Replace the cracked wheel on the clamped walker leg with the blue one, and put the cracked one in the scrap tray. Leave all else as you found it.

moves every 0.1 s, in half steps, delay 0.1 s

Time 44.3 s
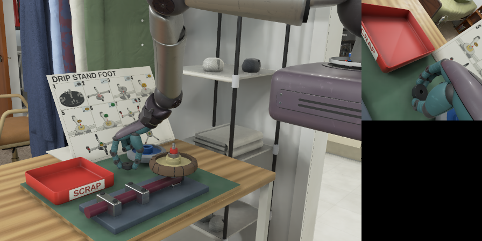C515 R468600500500600500403501526028t515525624i523567625m507568626r490543556l478541551e498485435

hold
Rm499492497
hold
hold
hold
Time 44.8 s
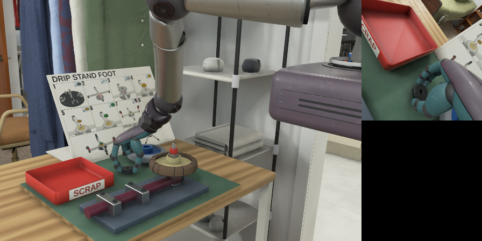C515 R468602500500600500403500526028t515525624i524567625m506569626r490543556l478541551e498487436

hold
R503498499
R501498498
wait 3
Rt500512498m500493498
R504494500t500505499i500498499m500497499
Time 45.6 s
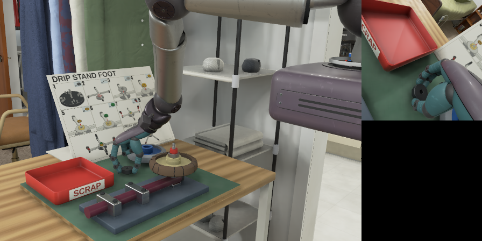C515 R467602500500600500403500526028t515525624i524567625m506569626r490543556l478541551e498487435

R504474500t500499500i500501500m500501500
R503448499t500498500i500503500m500503500
R502420501t500497500i500504500m500504500e499444480
R503400499
R508386497500502500500t500499500i500503500r500499502l500499501
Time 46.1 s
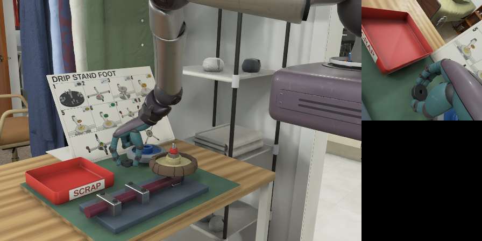C515 R467594500500600500403500526034t515522624i524570625m506572626r490543556l478541551e498481434

R515380491500504500500r500498504l500499504
R535388478500512500500r500497505l500499503e515406452
R557402461500520500500r500499506l501499505e520408441
R579430444500526500500r500500504e519422432
R594456435500532500500r500501503l500500503e519438432
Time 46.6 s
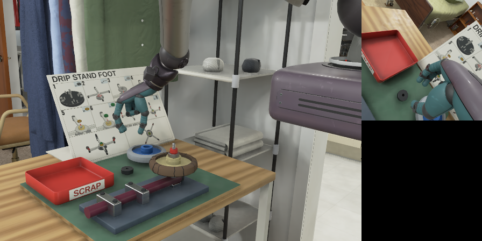C515 R472570496500600501405500532037t515521624i524573625m506573626r490540561l478540555e501460424

R602480429498536499500r500500502l500500502e515456433
R603496428498536499500r500500502e510472433
R594514433498532499500l501500501e500498442
R581534445500528500500r500499501l501500501
R553558465500518500500
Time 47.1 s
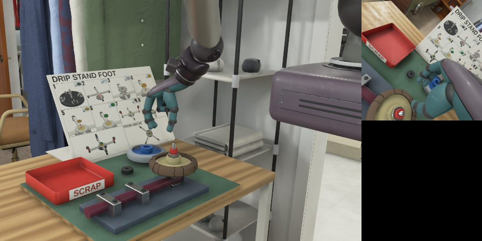C515 R494565481500600500417499556037t515521624i524573625m506573626r490541565l478540558e504450409

R526574485
R508558497
R504530500
hold
hold
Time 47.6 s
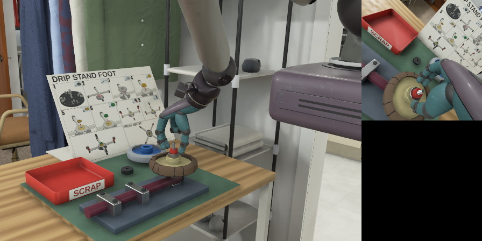C515 R500577476500600500422500562037t515521624i524573625m506573626r490540566l479540559e499462407

hold
Rt500505500i500495500m500494499
R499498502
R501498503499500497500t500505500i500495500m500494500e500502496
R502498501t500504500i500495500m500495500e500502496
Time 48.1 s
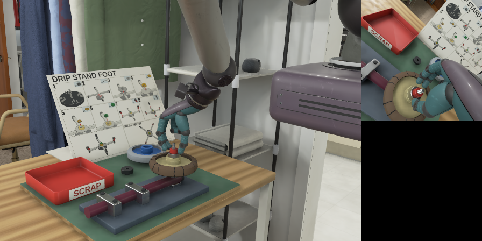C515 R500577476500600500422500562028t515525624i524568625m506568625r490540566l479540559e499462407

R503500499500500500500t500504500i500495500m500495500e499502497
Rt500504500i500495500m500495500
Rt500504500i500495500m500495500
Rt500504500i500495500m500495500
Rt500499500i500495500m500495500
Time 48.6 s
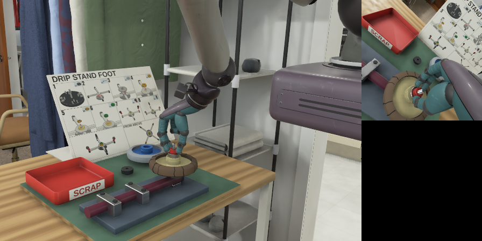C515 R500577476500600500422500562016t515530625i524561625m506561625r490540566l479540559e499462407

R502496501t500499500i500495500m500500499
R502482501t500505499i500499500m500498499
R504466500t501512497i499499499m500497498r500500498l500500499
R504454500t501515496i499498498m500495498r500500497l500500497
R508452501500502500500t501510497r500500497e520454493
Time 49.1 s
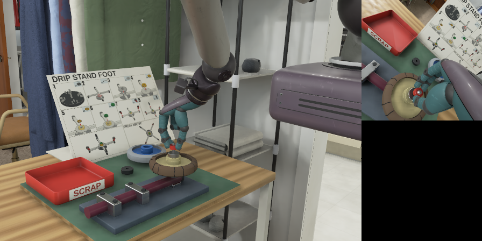C515 R500573476500600500422500562013t515531624i524559626m507559625r490540565l479540559e500459407

R530454512500510500500t500508498i499495498r500500497l501500498e518458499
R558460522500522500500t500508498m499495498r500500497l501501498e516466509
R590474534500534500500t500509498l501501498e508482527
R609492540500540500500r500500497l500500498e498504542
R614520544500542500500m500495498l500500498e482538555
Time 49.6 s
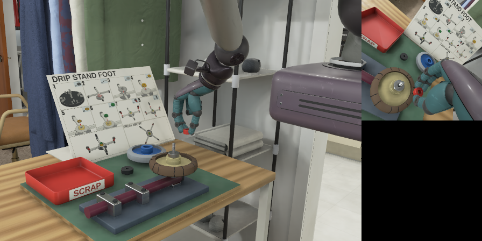C515 R511565481500600500432500573013t515532624i524559625m506559625r490540561l479540555e504450408

R604548541500540500500r500501497l500500498e474568565
R579580530500530500500l500501498e467604560
R551604519500520500500e467626545
R526620506e472632532
R511624500t500510497r500501499l500501499e480630518
